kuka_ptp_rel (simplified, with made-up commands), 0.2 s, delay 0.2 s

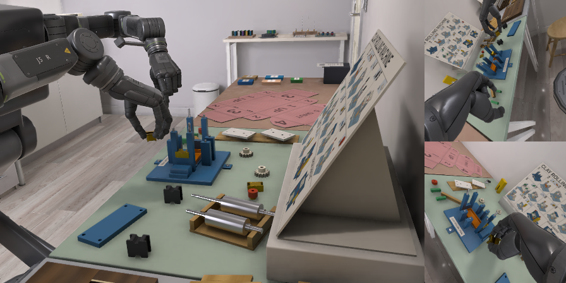R joints 89 39 -83 121 54 -68 60, 469 -36 125, 2 11 -99, 89 46 7, 14, tips 15 32 124, 21 60 126, 4 62 125, -11 67 121, -28 56 109. L joints 96 84 -90 132 91 -52 -3, 378 250 118, 1 0 -100, -65 76 -1, 27, tips 15 -18 124, 15 -76 125, 7 -44 74, -10 -40 66, -21 -39 59. Torso joints 207. Base. Camera 844 -794 402, -28 90 -34, 96 28 -5

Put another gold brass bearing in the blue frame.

R: PTP_REL {A1 0.96, A2 -3.12, A3 0.86, A4 -5.37, A5 7.13, A6 3.36, A7 -11.31}
R: GRIP(0.3)
